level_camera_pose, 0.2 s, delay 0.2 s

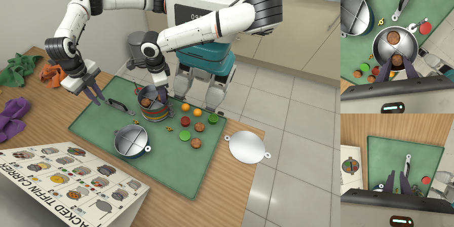R -344 557 416, 0 100 0, 48 0 88, 18. L -80 586 446, 1 100 0, -29 0 96, 42. Base. Camera 679, -6 85 52, 100 7 0
R414639354500600500548500588018 L480647362501600500471500596042 B500500500

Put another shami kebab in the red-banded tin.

L480647362500600500471500596048
